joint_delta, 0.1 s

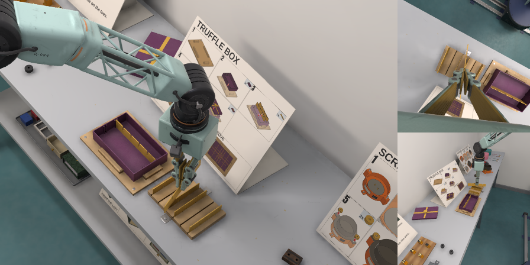R joints 24 54 74 -1 52 -43, 898 -392 103, 0 -1 -100, -32 95 -1, 1. Torso joints 167. Camera 188 -1094 1491, 47 44 -77, 75 -66 8

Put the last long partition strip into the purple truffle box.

R485489526504488415499
